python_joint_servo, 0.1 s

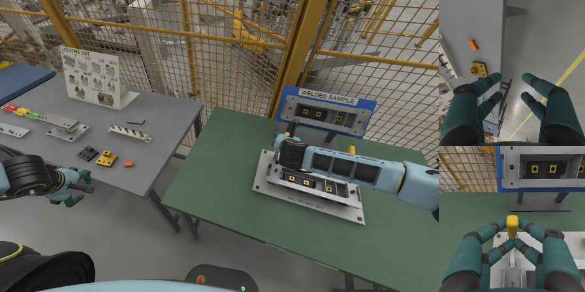R joints 74 41 -100 103 -163 69 6, 605 -172 999, 78 -15 -61, -18 -98 1, 14, tips 19 -14 131, 19 16 130, -19 9 129, -19 -2 126. L joints 27 120 -68 134 -128 42 -133, 303 501 989, 27 30 -92, -96 4 -27, 32, tips 19 24 131, 19 -24 131, -19 -24 131, -19 24 131. Torso joints 811. Base. Camera 132 13 1505, 62 10 -78, 15 -99 0
right.servo_j([1.285, 0.708, -1.744, 1.794, -2.849, 1.208, 0.097])
right.gripper.move(0.014)
right.move_thumb(0.019, -0.014, 0.131)
right.move_index(0.019, 0.016, 0.130)
right.move_middle(-0.019, 0.009, 0.129)
right.move_ring(-0.019, -0.002, 0.126)
left.servo_j([0.472, 2.097, -1.179, 2.334, -2.239, 0.740, -2.329])
left.gripper.move(0.032)
left.move_thumb(0.019, 0.024, 0.131)
left.move_index(0.019, -0.024, 0.131)
left.move_middle(-0.019, -0.024, 0.131)
left.move_ring(-0.019, 0.024, 0.131)
torso.move(0.811)
base.move(0.000, 0.000, 0.000)

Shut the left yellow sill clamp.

right.servo_j([1.330, 0.732, -1.714, 1.835, -2.766, 1.235, 0.043])
right.gripper.move(0.020)
right.move_thumb(0.019, -0.018, 0.131)
right.move_index(0.019, 0.021, 0.130)
right.move_middle(-0.019, 0.014, 0.129)
right.move_ring(-0.019, -0.006, 0.126)
left.servo_j([0.470, 2.092, -1.175, 2.330, -2.237, 0.744, -2.331])
left.move_middle(-0.019, -0.023, 0.131)
left.move_ring(-0.019, 0.024, 0.130)
